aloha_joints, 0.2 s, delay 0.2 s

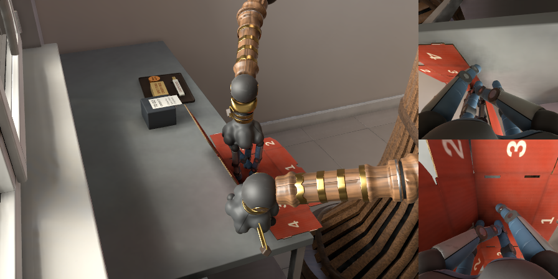R joints -2 71 -113 77 75 -65 -72, 557 180 821, -1 0 -100, -93 37 1, 0, tips 0 28 159, 33 5 190, 0 36 190, -32 3 189. L joints 87 59 -109 87 94 -67 -120, 542 424 832, 6 -57 -82, 47 74 -48, 0, tips 0 -29 160, 32 -5 189, -2 -36 190, -32 -4 190. Torso joints 478. Base. Camera 591 1298 1675, 5 -83 -56, -100 -6 0
[1.527, 1.022, -1.895, 1.520, 1.646, -1.168, -2.095, 0.00, 0.000, -0.029, 0.160, 0.032, -0.005, 0.189, -0.002, -0.036, 0.190, -0.032, -0.004, 0.190, -0.036, 1.232, -1.964, 1.344, 1.311, -1.129, -1.255, 0.00, 0.000, 0.028, 0.159, 0.033, 0.005, 0.190, 0.000, 0.036, 0.190, -0.032, 0.003, 0.189, 0.478, 0.000, 0.000, 0.000]

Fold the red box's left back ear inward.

[1.705, 1.036, -2.038, 1.793, 1.429, -1.023, -1.733, 0.00, 0.000, -0.030, 0.159, 0.032, -0.005, 0.189, 0.000, -0.032, 0.189, -0.032, -0.003, 0.190, -0.038, 1.222, -1.974, 1.336, 1.293, -1.115, -1.245, 0.00, 0.000, 0.029, 0.159, 0.031, 0.006, 0.189, -0.002, 0.028, 0.188, -0.031, 0.003, 0.189, 0.476, 0.000, 0.000, 0.000]
